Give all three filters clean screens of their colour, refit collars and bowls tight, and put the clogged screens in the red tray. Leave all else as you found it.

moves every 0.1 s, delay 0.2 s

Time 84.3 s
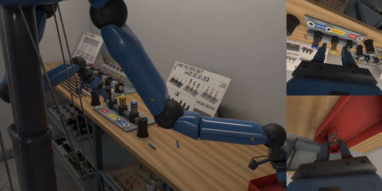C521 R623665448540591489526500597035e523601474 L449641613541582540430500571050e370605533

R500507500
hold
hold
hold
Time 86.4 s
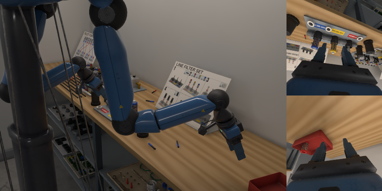C521 R583649500540591508477501597056e481615487 L449641613541582540430500571050e370605533

R454496560500484501500
R454496560500484501500
R454495561501483501500
R454495561501483502500
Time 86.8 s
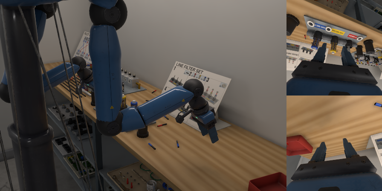C521 R565647522536592516457501590056e473616486 L449641613541582540430500571050e370605533

R454496560500483502500
R455496560500483501500
R454495560500483501500
R453495560500483502500
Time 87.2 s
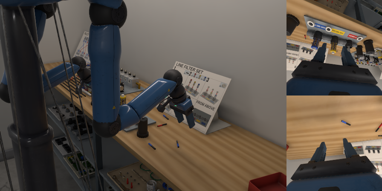C521 R545645548530592524436501577056e472615483 L449641613541582540430500571050e370605533

R453495560500484502500
R454495560500484501500
R454495560500483501500
R454495559500483501500
